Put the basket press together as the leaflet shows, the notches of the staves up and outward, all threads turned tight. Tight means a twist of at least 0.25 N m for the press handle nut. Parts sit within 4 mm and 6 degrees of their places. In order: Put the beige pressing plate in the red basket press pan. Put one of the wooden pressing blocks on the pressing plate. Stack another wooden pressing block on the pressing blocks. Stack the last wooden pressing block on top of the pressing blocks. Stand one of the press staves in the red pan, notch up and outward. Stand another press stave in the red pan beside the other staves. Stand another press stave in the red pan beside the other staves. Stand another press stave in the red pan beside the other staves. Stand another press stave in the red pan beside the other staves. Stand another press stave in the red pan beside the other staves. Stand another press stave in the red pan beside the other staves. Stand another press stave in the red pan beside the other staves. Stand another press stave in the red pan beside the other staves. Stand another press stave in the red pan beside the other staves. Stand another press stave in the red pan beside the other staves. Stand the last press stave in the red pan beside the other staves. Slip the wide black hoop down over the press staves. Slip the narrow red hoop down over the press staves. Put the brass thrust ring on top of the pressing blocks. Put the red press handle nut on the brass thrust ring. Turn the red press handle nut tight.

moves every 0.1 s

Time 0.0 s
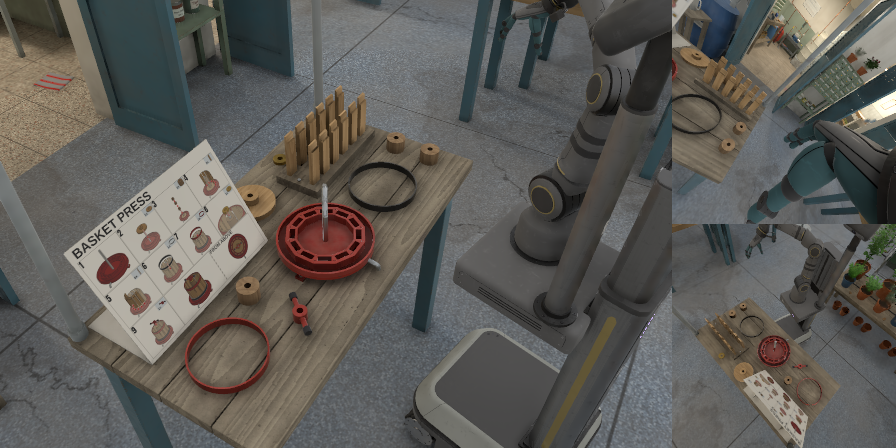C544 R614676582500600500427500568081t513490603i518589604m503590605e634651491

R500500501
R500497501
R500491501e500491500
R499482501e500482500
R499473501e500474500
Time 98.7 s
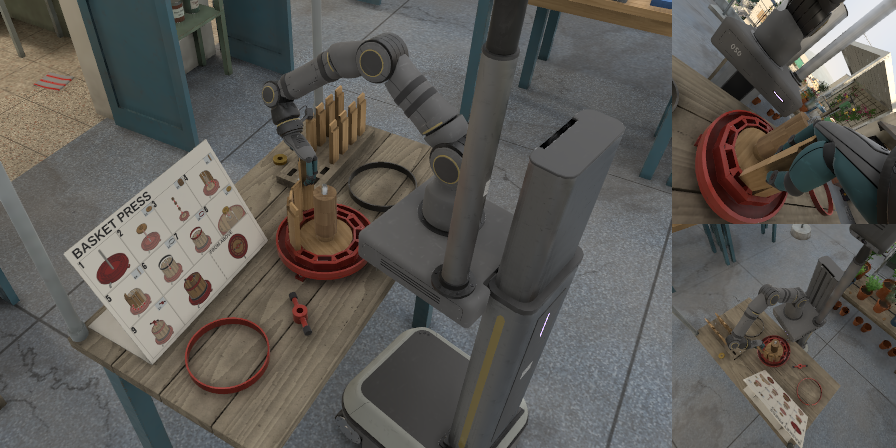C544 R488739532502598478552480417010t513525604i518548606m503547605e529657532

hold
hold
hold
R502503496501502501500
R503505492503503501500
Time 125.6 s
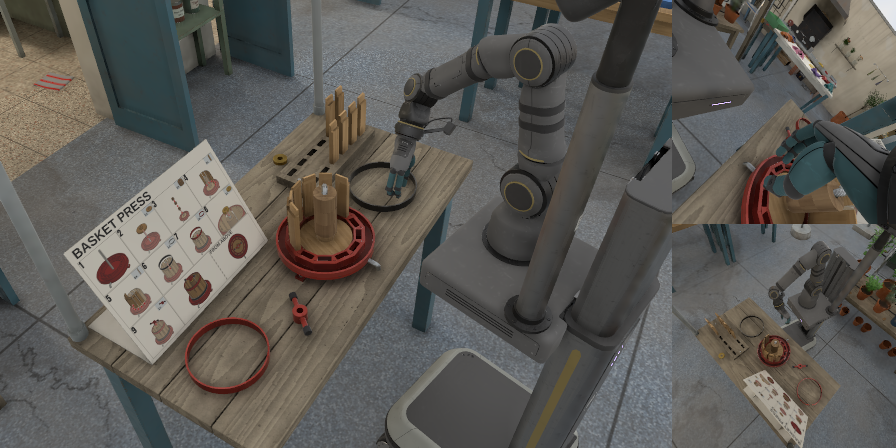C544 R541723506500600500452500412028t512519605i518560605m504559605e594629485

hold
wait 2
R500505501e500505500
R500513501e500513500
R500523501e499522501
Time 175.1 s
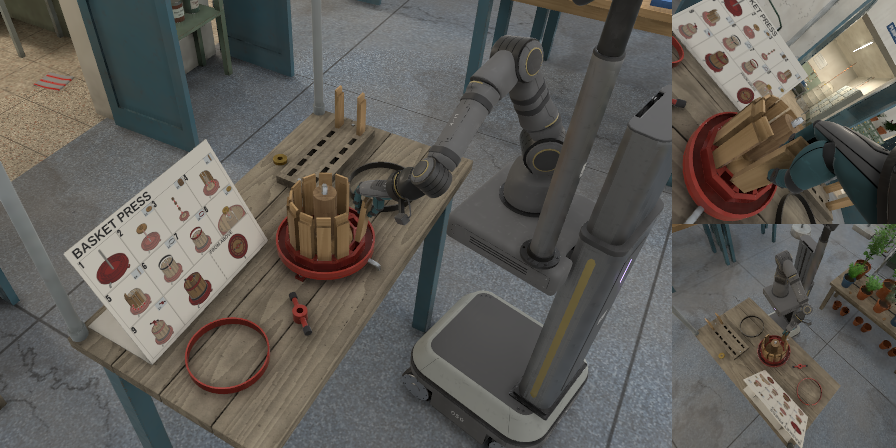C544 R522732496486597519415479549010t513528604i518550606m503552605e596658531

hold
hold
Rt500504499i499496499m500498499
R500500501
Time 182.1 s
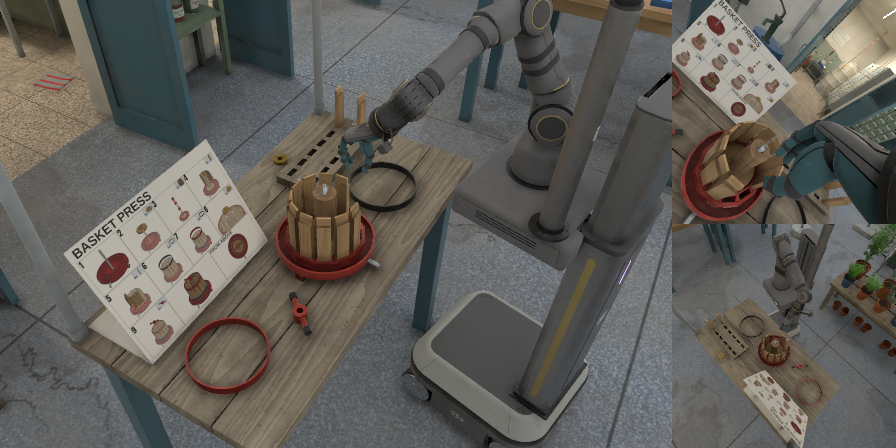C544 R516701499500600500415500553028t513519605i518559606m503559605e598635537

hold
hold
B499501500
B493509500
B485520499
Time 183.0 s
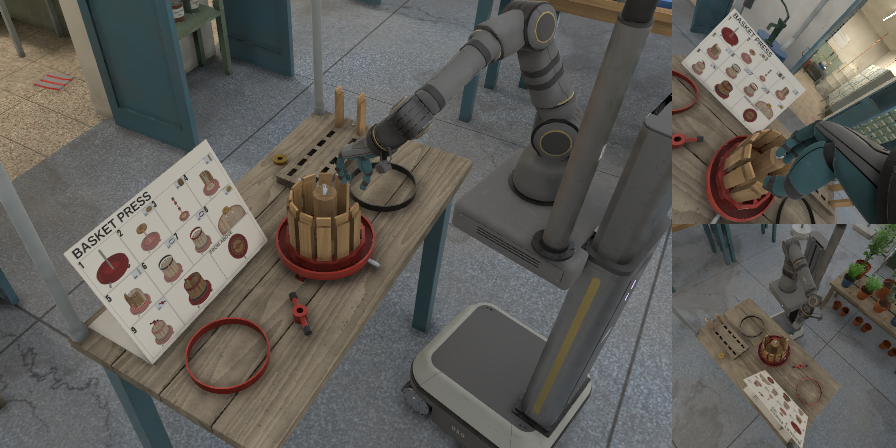C544 R515701485500600501415500553028t513519605i518559606m503559605e597635524

hold
hold
hold
hold
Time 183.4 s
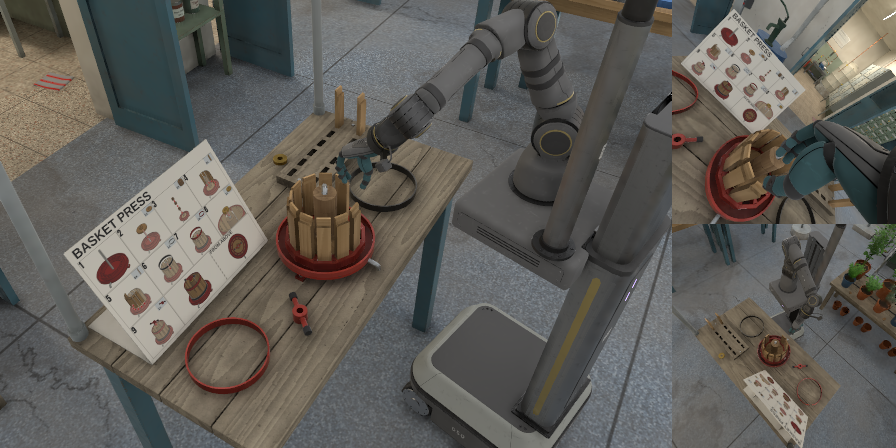C544 R515701486500600500415500553028t513519605i518559606m503559605e597635524

hold
hold
R501502515
R502505529
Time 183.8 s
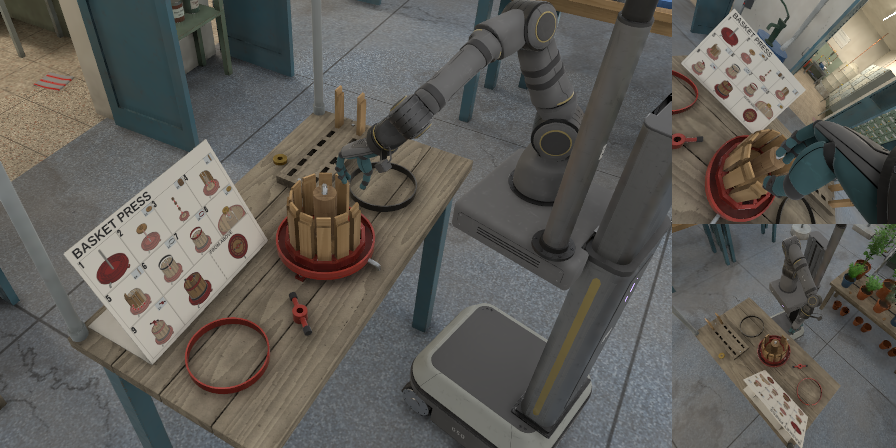C544 R515701487500600500415500553028t513519605i518559606m503559605e597635524

R504509549
R505511561
R505512569
R505513572
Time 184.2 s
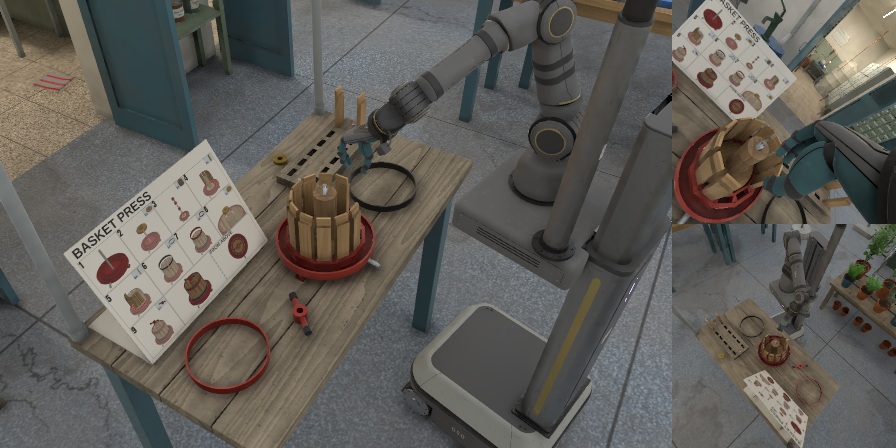C544 R516705505500600500415500553028t513519605i518559606m503559605e606631525

R505513573500499500500
R505514573
R505513573
R506513573
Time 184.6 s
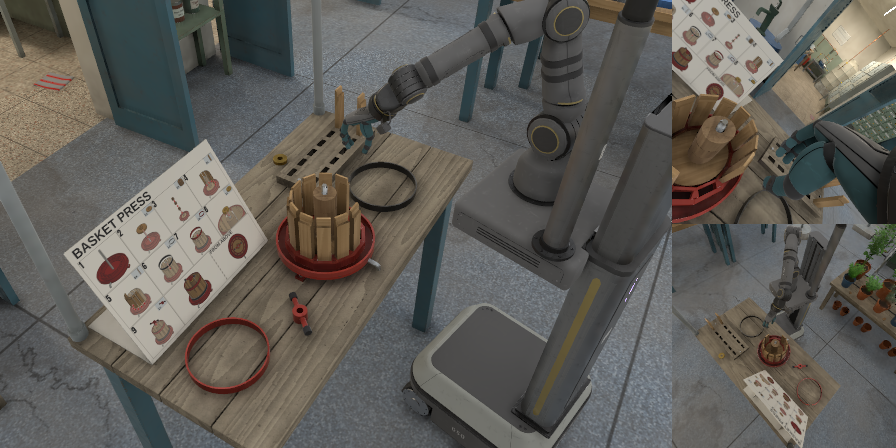C544 R517709525500600500414500552028t513519605i518559606m503559605e612630526

R506513573
R506514573
R505514573
R505514573
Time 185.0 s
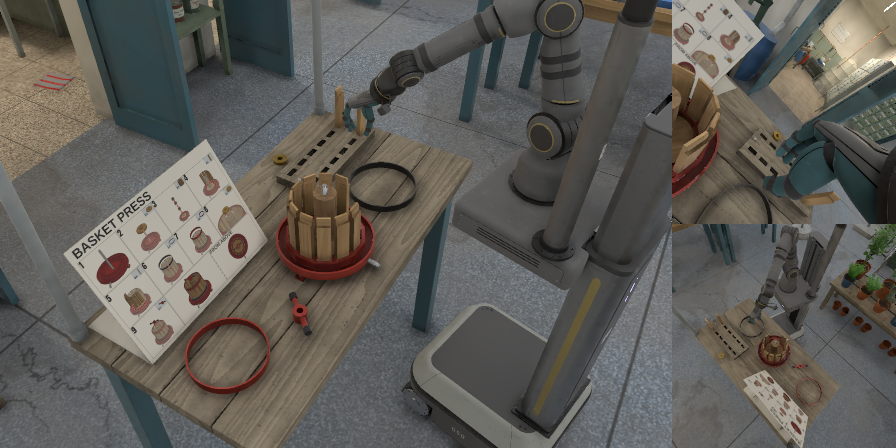C544 R519714551500600500414500552028t513519605i518559606m503559605e612630531

R505514573
R506514573e497511539
R506514573e498514543
R506514573500499500500e500518545
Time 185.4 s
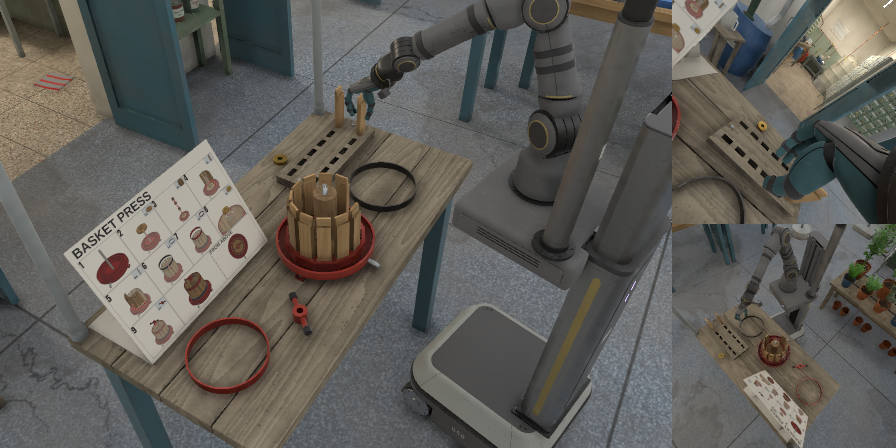C544 R520718574500600500414500552028t513519605i518559606m503559605e610633542

R506514572e501521545
R505514572
R505514572
R505514573
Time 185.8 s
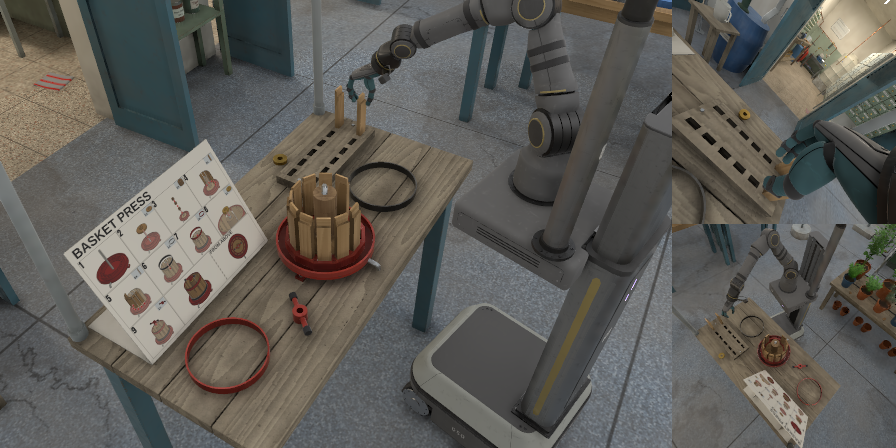C544 R521722594500600500414501551028t513519605i518559606m503559605e610641557

R506514573
R506516570t500501500
R505526559
R504537544i500499500m500499500
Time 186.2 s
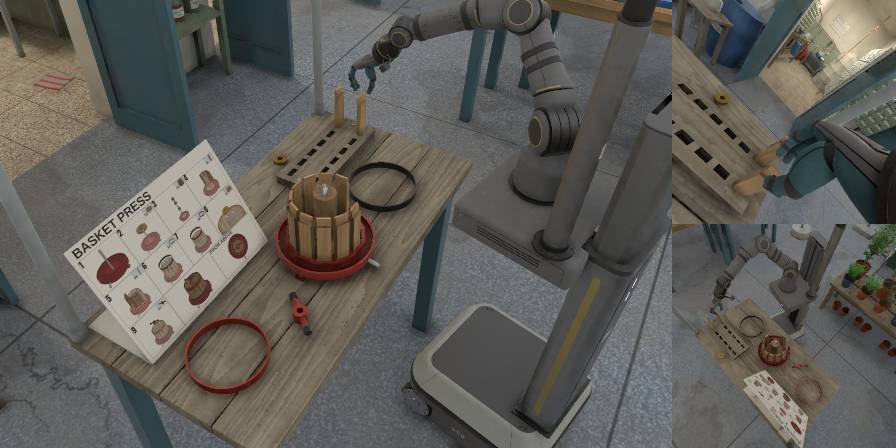C544 R523729618500600499414501551027t513519605i518559606m503559605e611652570

R502549526
R501554513
R500550504
R500541501
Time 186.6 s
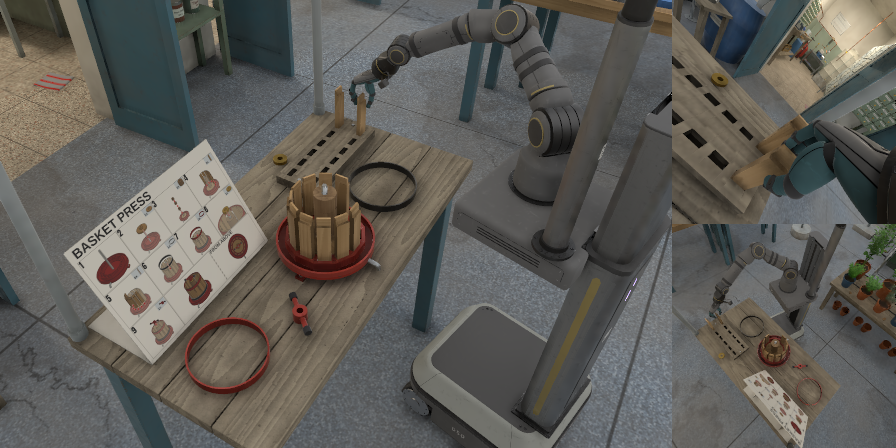C544 R523745623500600499414501551026t513520605i518558606m503558605e607662575

R500525500
hold
R501504500
hold
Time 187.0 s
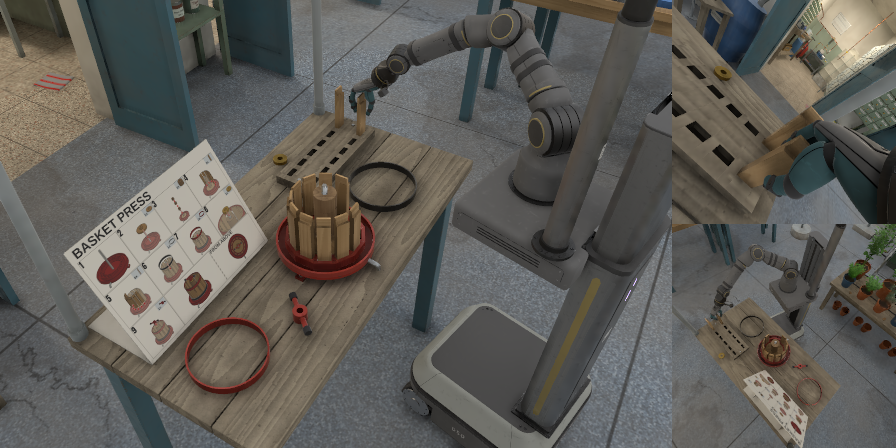C544 R523750623500600500414500551026t513520605i518558606m503558605e606665576

hold
R500499500
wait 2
R500499499
hold
R500499499
hold
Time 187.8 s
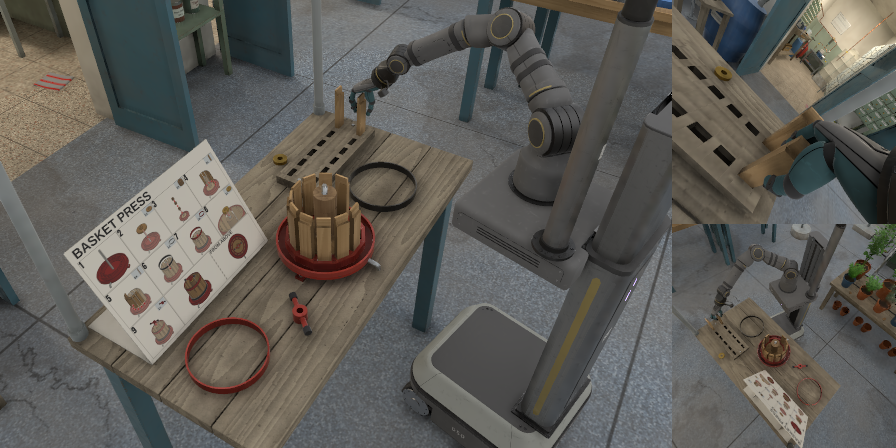C544 R523750622500600500414500551026t513520605i518558606m503558605e605664576

hold
Rt500505500i500494500m500495500
hold
Rt500505500i500494500m500495500
Rt500505500i500494500m500495500
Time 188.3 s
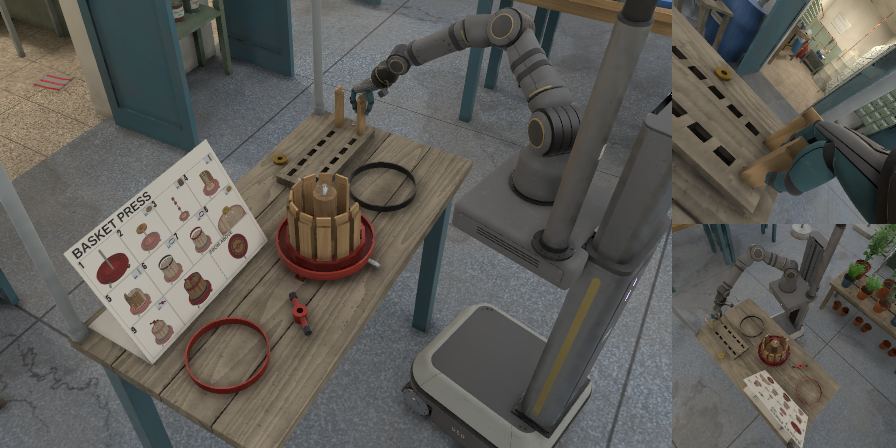C544 R523750622500600500414500551016t513525605i518552606m503553605e605664576

Rt500505500i500494500m500495500
Rt500505500i500493500m500495500
Rt499500500i500498499m500495500
Rt500504499i500496499m500500499
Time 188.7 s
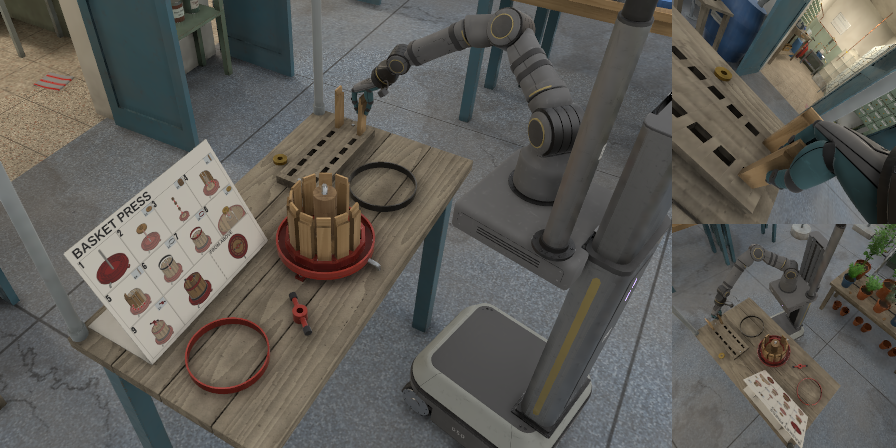C544 R523750622500600500414500551011t513525605i518548606m503549606e605664576

Rt500507498i500496498m500500499
hold
R500492500t500506499
R500478500
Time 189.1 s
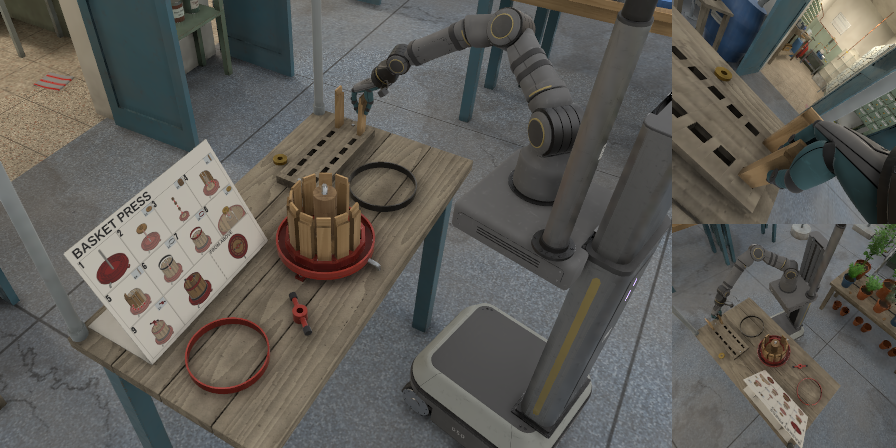C544 R523749622500600500414500551010t513527605i518548606m503550605e605664576

R500462496500499501500e513484495
R500452486500498501500e516475490
R500455470501495501500e516468484
R500469451502493502500e511462475
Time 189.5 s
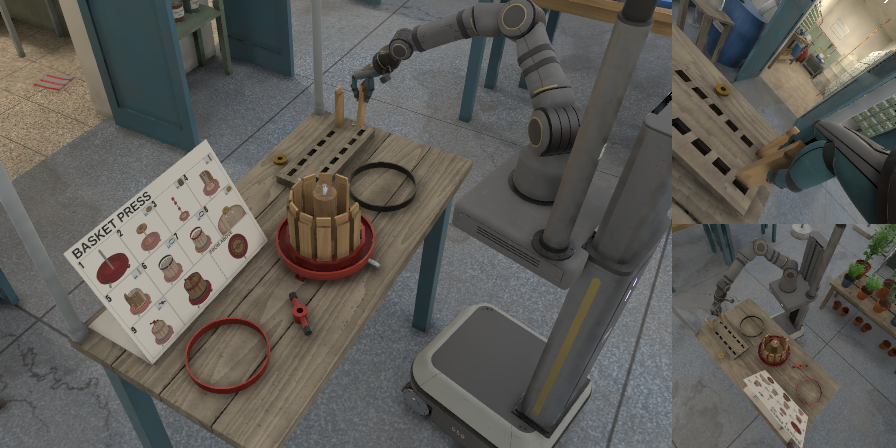C544 R523735617499600501413499549010t512527605i518548606m503550605e610657573

R501484436503491502500e506461468
R501494428503490503500
R501497425503490503500
R501498424503490503500
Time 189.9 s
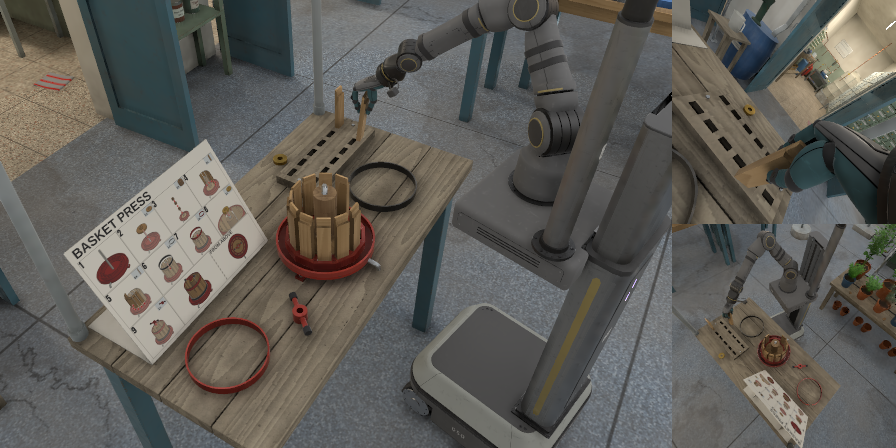C544 R523733595496600504408494539010t512527605i518548606m503550605e611645562

R501499424503490503500t502506498
R501499424502490503500
R501498425502490503500
R501497425502490503500
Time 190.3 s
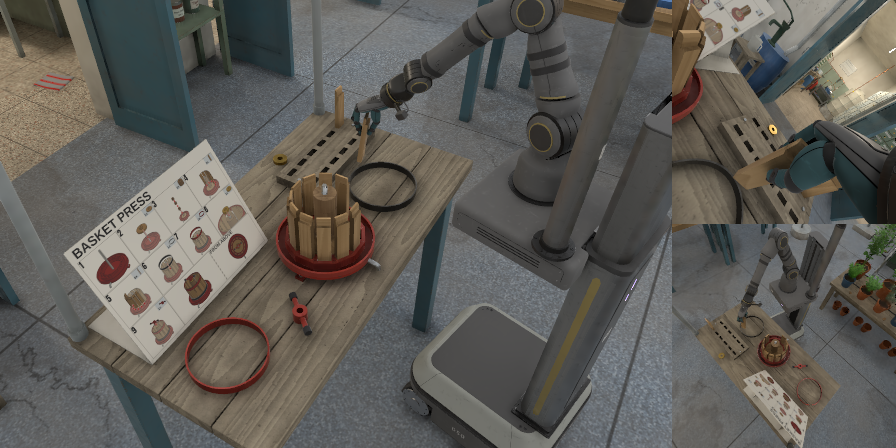C544 R524732571492599507405490528010t513527605i518549606m503550605e606635544

R501497425502490503500
R500497424502490504500
R500497425502490504500
R500497425503490504500
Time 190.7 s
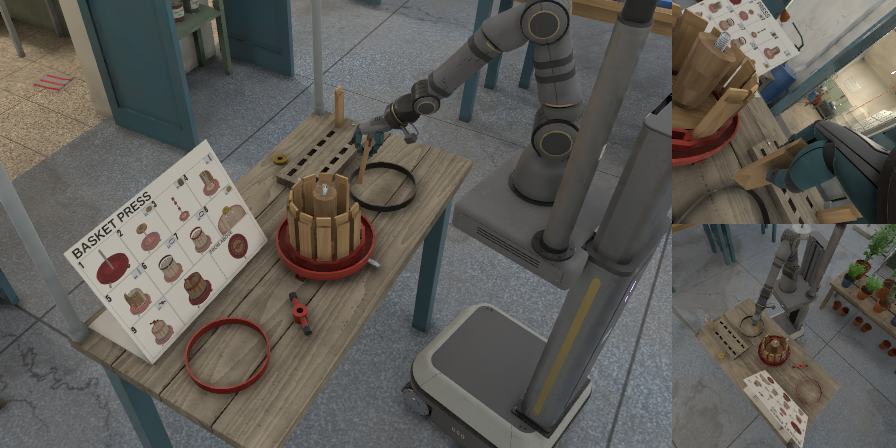C544 R524732547487599508403485518010t513527605i518549606m503550605e606632528

R501497424502490504500
R501498424502490504500
R501498424502490503500
R501498425502490503500
